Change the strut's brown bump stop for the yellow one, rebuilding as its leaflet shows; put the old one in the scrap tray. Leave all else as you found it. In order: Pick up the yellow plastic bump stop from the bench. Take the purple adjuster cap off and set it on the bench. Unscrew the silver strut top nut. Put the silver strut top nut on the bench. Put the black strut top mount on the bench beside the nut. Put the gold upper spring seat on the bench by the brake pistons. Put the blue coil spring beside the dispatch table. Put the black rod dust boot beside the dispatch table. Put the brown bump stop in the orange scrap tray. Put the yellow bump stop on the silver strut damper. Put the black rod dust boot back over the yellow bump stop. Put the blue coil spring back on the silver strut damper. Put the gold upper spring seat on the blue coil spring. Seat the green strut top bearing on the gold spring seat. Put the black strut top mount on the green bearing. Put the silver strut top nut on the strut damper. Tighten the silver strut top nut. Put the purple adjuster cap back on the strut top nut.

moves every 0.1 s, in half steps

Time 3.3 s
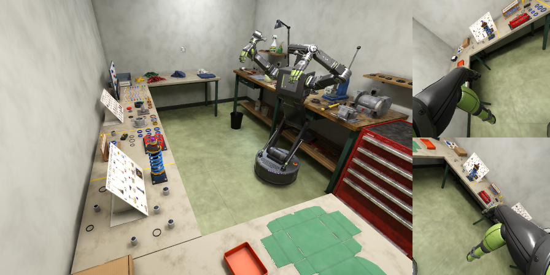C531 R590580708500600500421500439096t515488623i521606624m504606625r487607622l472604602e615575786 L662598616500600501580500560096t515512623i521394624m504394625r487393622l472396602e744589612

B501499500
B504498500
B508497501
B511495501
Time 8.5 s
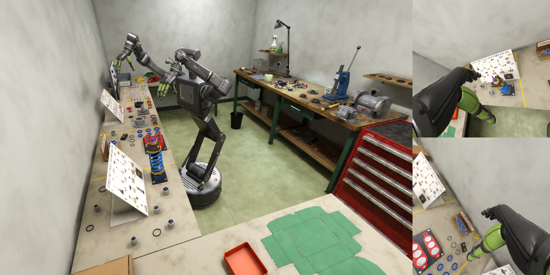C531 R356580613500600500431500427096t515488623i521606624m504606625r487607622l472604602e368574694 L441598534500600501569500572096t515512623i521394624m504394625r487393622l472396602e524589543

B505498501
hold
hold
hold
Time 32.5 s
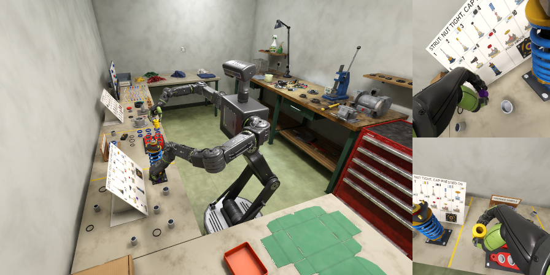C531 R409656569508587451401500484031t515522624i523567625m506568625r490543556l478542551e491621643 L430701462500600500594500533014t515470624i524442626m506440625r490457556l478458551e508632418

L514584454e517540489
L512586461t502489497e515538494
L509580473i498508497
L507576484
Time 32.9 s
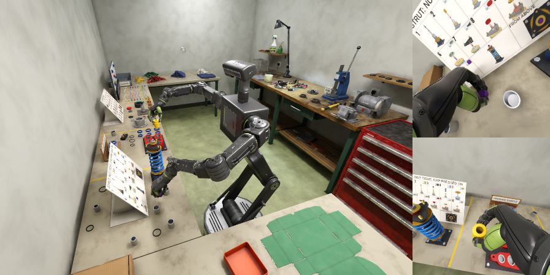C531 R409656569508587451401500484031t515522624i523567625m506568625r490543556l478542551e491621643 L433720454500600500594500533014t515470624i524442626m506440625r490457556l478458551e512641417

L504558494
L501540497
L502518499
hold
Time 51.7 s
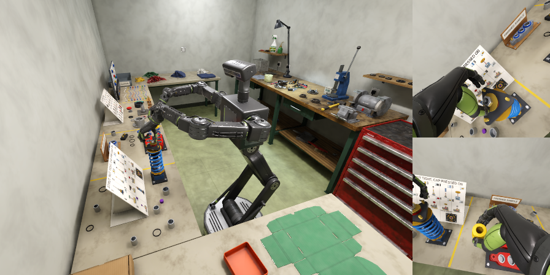C531 R409656569508587451401500484031t516522624i524567625m506568625r490543556l478542551e491620643 L413659506500600500600500509052t510491624i524424625m506424625r490459566l479461560e491610452

Lt509494500
L503498503t508492500
Lt507490500
Lt505489500
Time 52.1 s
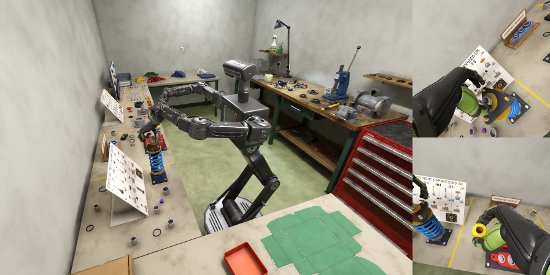C531 R410656569508587451401500484031t516522624i524567625m506568625r490543556l478542551e491620643 L413659506500600500600500509052t516490625i524424625m506424625r490459566l479461560e491610452

Lt504488499
Lt503487499
Lt502486499
Lt502485499
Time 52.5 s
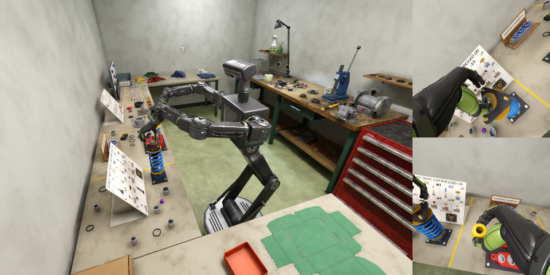C531 R410656569508587451401500484031t516522624i524567625m506568625r490543556l478542551e490620642 L413659506500600500600500509050t517489625i524424625m506424625r490459566l479461560e491610452

Lt501484499
L498498501t501483498
L494498507t500483498
L489498511t500482498
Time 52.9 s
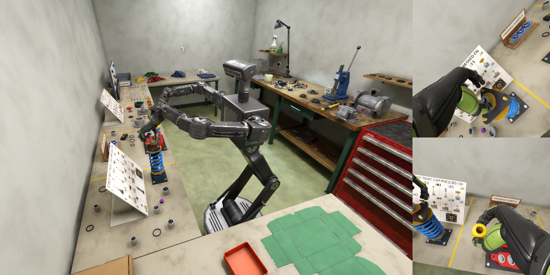C531 R410656569508587451401500484031t516522624i524567625m506568625r490543556l478542551e490620642 L413659508501600500600499509048t517487625i524424625m506424625r490459566l479461560e491610453

L487498510
L484496502t498484497
L487496494t496491498
L492496490t496499499
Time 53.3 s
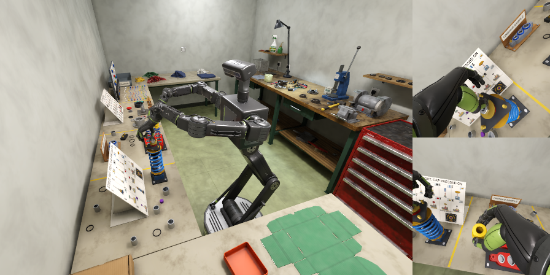C531 R409657569508587451401500484031t516522624i524567625m506568625r490543556l478542551e490620642 L409659509500600500600500509031t517470622i524424625m506424625r490459566l479461560e490611456

L497496486t498510502
L500496483t499512502
L502498482t499511502
L507500480t497512501
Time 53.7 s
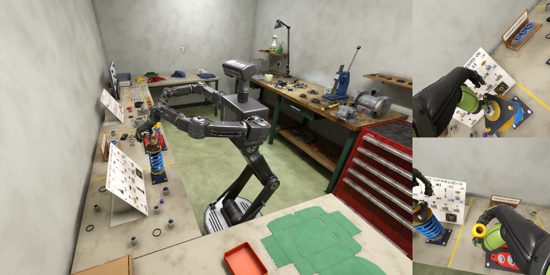C531 R409657569508587451401500484031t516522624i524567625m506568625r490543556l478542551e491620643 L408658506500600500600500509035t518474623i524424625m506424625r490459566l479461560e490611455

L514500482t496512501
L520500486t496514501
L524500495t496516501
L524500506t499515501
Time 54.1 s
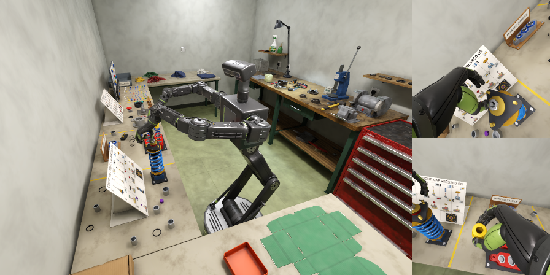C531 R409657569508587451401500484031t516522624i524567625m506568625r490543556l478542551e491620643 L410658502500600500600500509042t512481624i524424625m506424625r490459566l479461560e491611451

L521500515t502512500
L514498520t503507500
L506498521t504501500
L500498517t503498501
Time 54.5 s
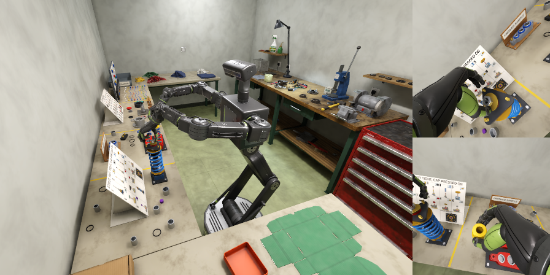C531 R410656569508587451401500484031t516522624i524567625m506568625r490543556l478542551e491621643 L413658506500600500600500509055t512493624i524424625m506424625r490459566l479461560e491611452

L497498514t504494501
L492498512t503492500
L489496504t501491500
L488496498t500489500
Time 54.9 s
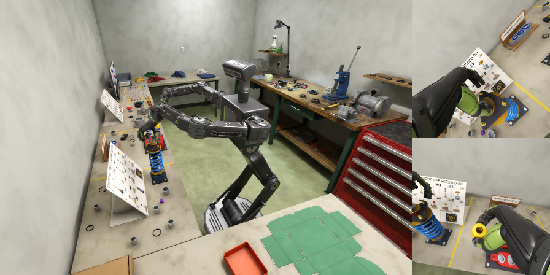C531 R409657569508587451401500484031t516522624i524567625m506568625r490543556l478542551e491620643 L411658509500600500600500509052t517491625i524424625m506424625r490459566l479461560e490611456

L488496492t499488499
L489498483t498489499e501496504
L494498474t496491499
L500496472t494494499
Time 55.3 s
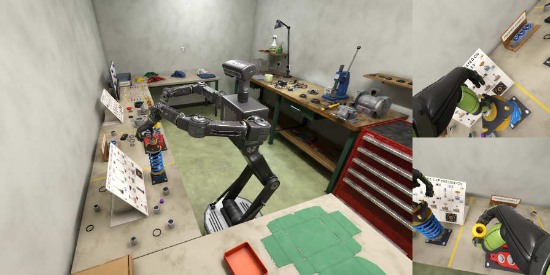C531 R409657569508587451401500484031t516522624i524567625m506568625r490543556l478542551e491621643 L408658508500600500600500509041t522479624i524424625m506424625r490459566l479461560e490611456

L508498471t491498500
L514498475t491502500
L519498484t493507501
L521498494t496509501
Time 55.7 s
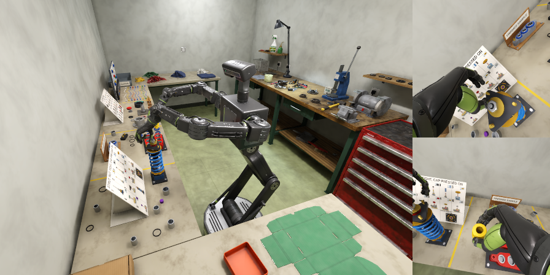C531 R409657569508587451401500484031t516522624i524567625m506568625r490543556l478542551e491621643 L410658503500600500600500509035t512474623i524424625m506424625r490459566l479461560e491610452

L519498505t499510501
L517498510t501508501
L513498516t503508501
L508498520t506507501
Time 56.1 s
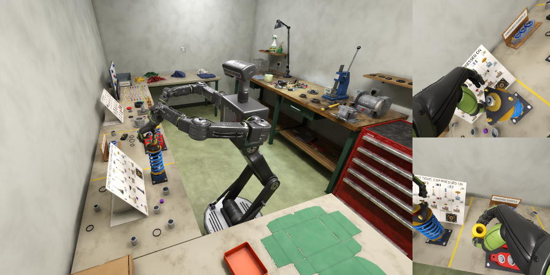C531 R409656569508587451401500484031t516522624i524567625m506568625r490543556l478542551e491621643 L413658504500600500600500509044t507483624i524424625m506424625r490459566l479461560e492610451

L502498523t508504500
L497498520t510499500
L491496516t511495500
L487496510t508491500
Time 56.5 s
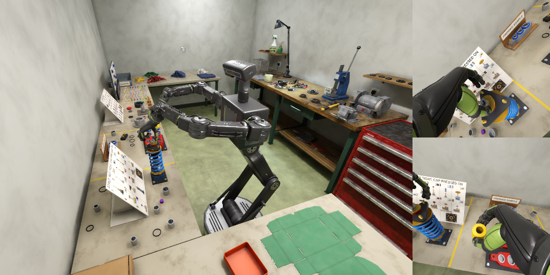C531 R410656569508587451401500484031t516522624i524567625m506568625r490543556l478542551e491621643 L412658509500600500600500508053t515492624i524424625m506424625r490459566l479461560e491610455

L485498500t505490500
L487498490t501490500
L493496481t499493500
L498496479t497496500
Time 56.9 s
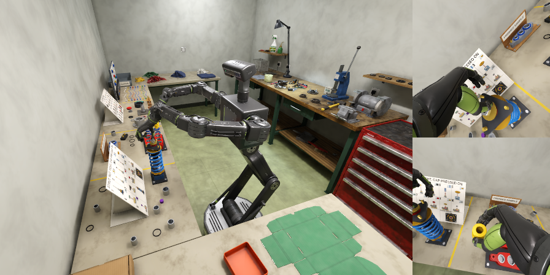C531 R409657569508587451401500484031t516522624i524567625m506568625r490543556l478542551e491621643 L409658508500600500600500509043t522482624i524424625m506424625r490459566l479461560e490611456

L501496476t494497500
L508498477t492502500
L514500482t493505500
L519500488t494508501
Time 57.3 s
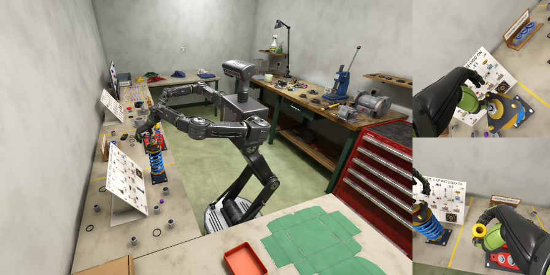C531 R409657569508587451401500484031t516522624i524567625m506568625r490543556l478542551e491621643 L409658504500600500600500509036t515475623i524424625m506424625r490459566l479461560e491611453

L523498498t497510501
L521498505t500509501
L515498511t502507501
L511498517t504505501e500492511
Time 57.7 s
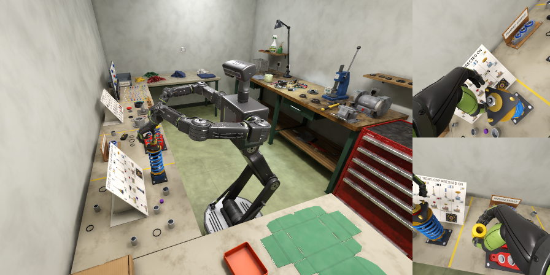C531 R409656569508587451401500484031t516522624i524567625m506568625r490543556l478542551e491621643 L412658504500600500600500509046t510485624i524424625m506424625r490459566l479461560e492611450

L506498521t505501500
L502496521t507498500
L496496517t506494500
L489496511t505492500
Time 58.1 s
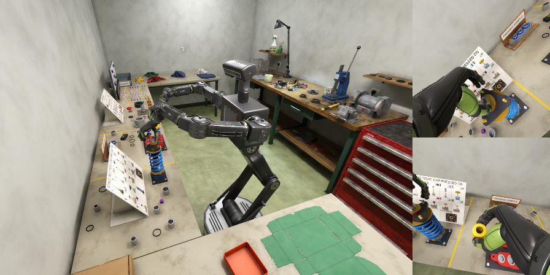C531 R410656569508587451401500484031t516522624i524567625m506568625r490543556l478542551e491621643 L413658509500600500600500509051t516490625i524424625m506424625r490459566l479461560e491610454

L486498503t502491500
L488498496t500492499
L489498489t498494499
L493498483t496496499
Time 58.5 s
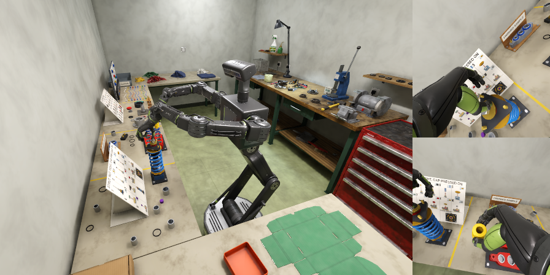C531 R409657569508587451401500484031t516522624i524567625m506568625r490543556l478542551e491621643 L409658509500600500600500509042t520480624i524424625m506424625r490459566l479461560e490611457

L498498479t494499500
L504498477
L509498479t493505501
L515500483t495508501
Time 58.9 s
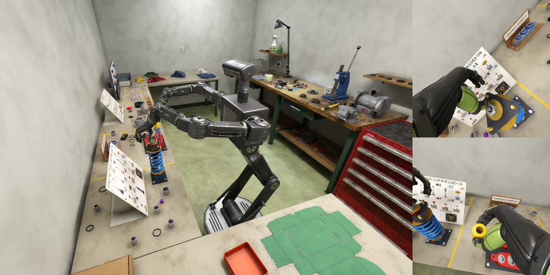C531 R409657569508587451401500484031t516522624i524567625m506568625r490543556l478542551e491621643 L408658504500600500600500509036t515475623i524424625m506424625r490459566l479461560e491611454

L520500490t497509501
Rt501521495m500491498 L521498498t499509501
L519498505t501507501
L515498511t503505500
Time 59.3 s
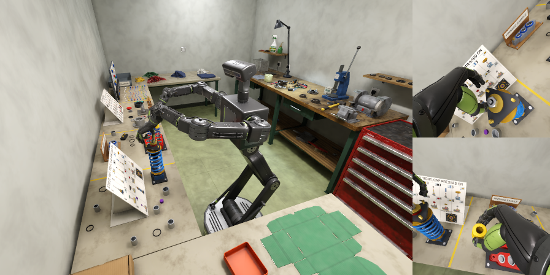C531 R409656569508587451401500484031t515522624i524567625m507568626r490543556l478542551e491621643 L412658503500600500600500509046t510484624i524424625m506424625r490459566l479461560e492610450

L510498515t505502500
L511496517t506500500
L515496511t507496500
L520496503t506494500
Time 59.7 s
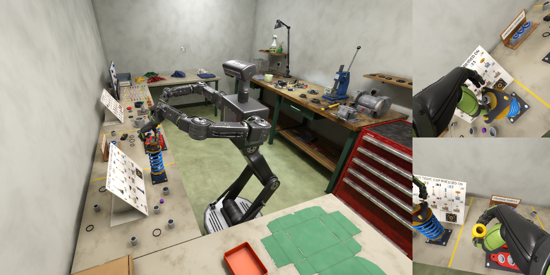C531 R409657569508587451401500484031t515522624i524567625m507568626r490543556l478542551e491621643 L414658507500600500600500508049t515488624i524424625m506424625r490459566l479461560e492610451

L525496499t503495500
L523496498t500497500
L514496499t498498500
Lt498499500e501492504
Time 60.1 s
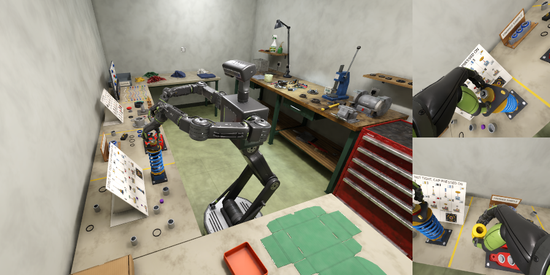C531 R409656569508587451401500484031t515522624i524567625m507568626r490543556l478542551e491621643 L418658507500600500600500509044t516483624i524424625m506424625r490459566l479461560e492609449

hold
hold
Lt500495500i500504500m500505500
hold
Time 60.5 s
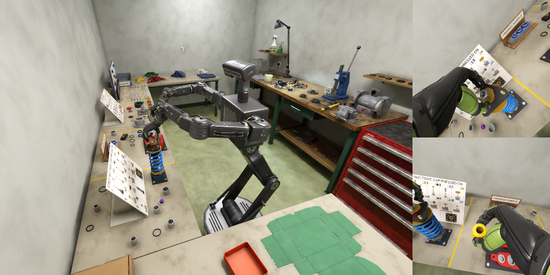C531 R409657569508587451401500484031t515522624i524567625m507568626r490543556l478542551e491621643 L418658507500600500600500509042t515482624i524424625m506425625r490459566l479461560e493608449

Li500504500m500505500
Lt500496500i500504500m500505500
Lt500496500i500504500m500505500
Li500504500m500505500
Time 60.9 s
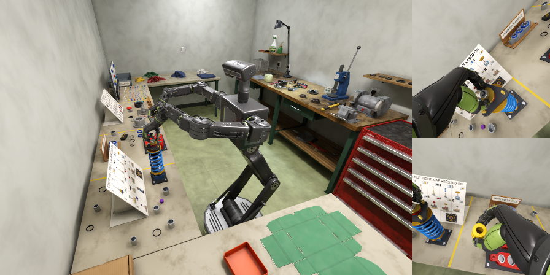C531 R409656569508587451401500484031t515522624i524567625m507568626r490543556l478542551e491621643 L418658507500600500600500509030t516476624i524430625m506432625r490459566l479461560e493608449

Lt499496500i500504500m500505500
Lt499496500i500504500m500505500
Lt500496500i500504500m500505500
Lt500495500i500504500m500505500
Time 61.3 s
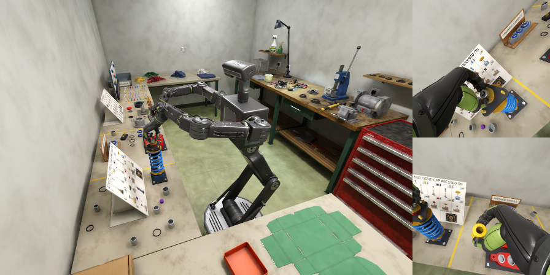C531 R409657569508587451401500484031t515522624i524567625m507568626r490543556l478542551e491621643 L418658507500600500600500509021t515473625i524435625m506438625r490459566l479461560e492608449

Lt500501500i500504500m500505500
Rt503521495m499490496 Lt500501500i500504501m500500499
Li500504500
Li500505500
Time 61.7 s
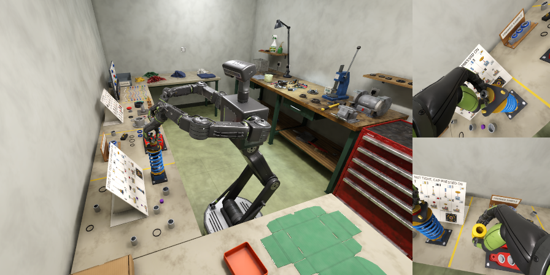C531 R409657569508587451401500484031t516522624i524567625m506568626r490543556l478542551e491621643 L418658507500600500600500509020t515474625i524439626m506439625r490459566l479461560e492608449

Li500506499
Lt500494499i499502499m500501500
Lt501489497i499503498m500503499r500500498l500500498
Lr500500497l501500497
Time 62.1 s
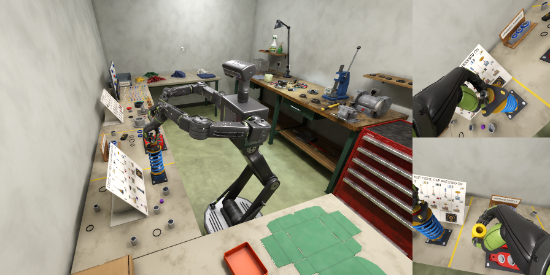C531 R409657569508587451401500484031t516522624i524567625m506568625r490543556l478542551e491621643 L418658507500600500600500509017t515472624i524441625m506439625r490459565l479461559e492608449

L504496499500494500500t501490498i499504499m500504499
Rt500521495m500491497 L503496497500478500500t501490497i499506498m499505498r500500497l501499497e493508520
L503494497501464502500t501489497m499506498r500500497e488514530
L503494497501458502500l500500498
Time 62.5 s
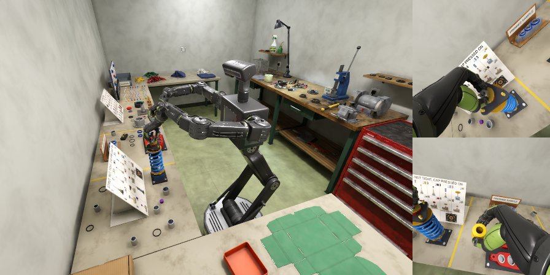C531 R409656569508587451401500484031t516522624i524567625m506568626r490543556l478542551e491621643 L418658507500600500597500524015t516471624i524441625m506439625r490459561l479460555e491610452

L503494497500458500500t500488497i498506498r500500497l500500498
L504494499498458501500l500500498
L504492499498458501500
L504492499500458500500r500499498l500499498
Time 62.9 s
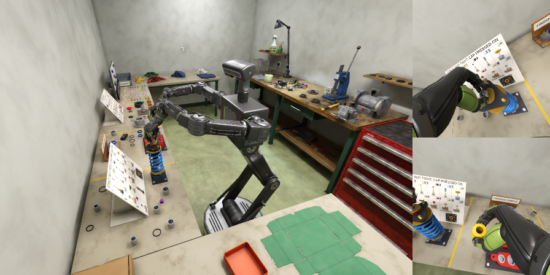C531 R409657569508587451401500484031t516522624i524567625m506568626r490543556l478542551e491621643 L418657507500600500584500553015t515470624i523441625m506439625r490460559l479460553e490609460

L504488500500464500500
L504474499500480500500
L504456499t501489497m500506497r499499499l500499499
L506440498
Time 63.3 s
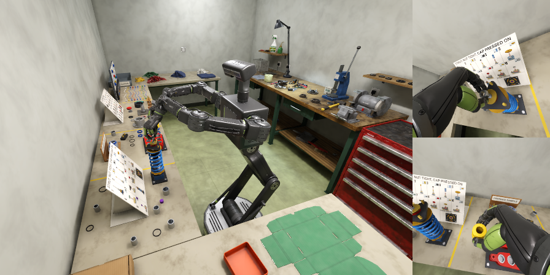C531 R409657569508587451401500484031t516522624i524567625m506568626r490543556l478542551e491621643 L418651507500600500574500567015t515470624i523441625m506439625r490459557l478459552e490607466

L506430498500502500500e512456515
L506424498500506500500t500489497r500499499e514452514
L509434490500508500500e511464500
L520478469500510500500
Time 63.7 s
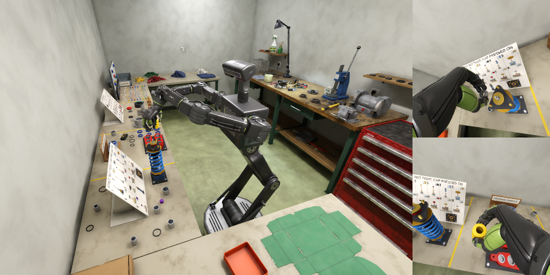C531 R409656569508587451401500484031t516522624i524567625m506568626r490543556l478542551e491621643 L419636506500600500576500565015t515470624i523441625m506439625r490457556l478458551e492598467

L530526450500512500500
L533558442500510500500
L535572441500510500500
L534576444500510500500
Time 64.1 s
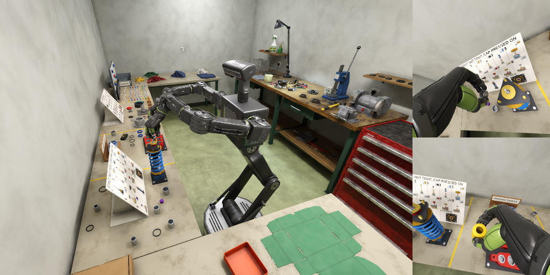C531 R409656569508587451401500484031t516522624i524567625m506568626r490543556l478542551e490621642 L425647494500600500581500558015t515470624i523441625m506439625r490457556l478458551e494603448

L534576446500508500500
L534576446500508500500
L534576446500510500500
L534576444500510500500
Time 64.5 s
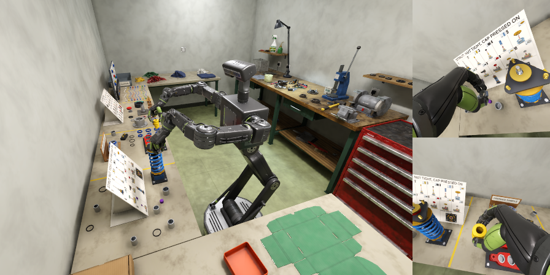C531 R409657569508587451401500484031t516522624i524567625m506568626r490543556l478542551e491621643 L432665483500600500585500552015t515470624i523441625m506439625r490457556l478458551e499612432

L535578441500508500500
L534576444499508498500
L534576444499510498500e536534449
L534574444500510500500
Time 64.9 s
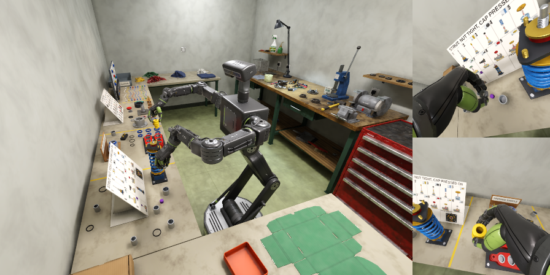C531 R409657569508587451401500484031t516522624i524567625m506568626r490543556l478542551e491621643 L440682470500600500589500546015t515470624i523441625m506439625r490457556l478458551e506621420

L536576443500508500500
L534576444500508500500
L534578444500510500500e545536461
L534576444501510502500e544528465
